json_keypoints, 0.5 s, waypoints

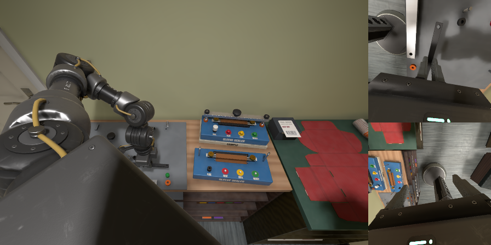R 371 -289 1365, 0 0 -100, -61 -79 0, 110. L 269 378 944, 0 0 -100, 81 59 0, 11. Head 40 49. Camera 111 50 1596, 51 42 -75, 64 -77 0
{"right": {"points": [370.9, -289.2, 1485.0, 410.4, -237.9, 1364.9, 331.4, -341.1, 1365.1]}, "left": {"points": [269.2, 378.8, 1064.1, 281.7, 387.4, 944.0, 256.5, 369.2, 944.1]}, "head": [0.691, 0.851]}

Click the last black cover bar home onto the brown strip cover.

{"right": {"points": [370.2, -289.8, 1485.2, 409.8, -238.4, 1365.2, 330.7, -341.5, 1365.2]}, "left": {"points": [402.2, 242.7, 1114.4, 413.3, 250.5, 994.4, 390.9, 234.9, 994.4]}}
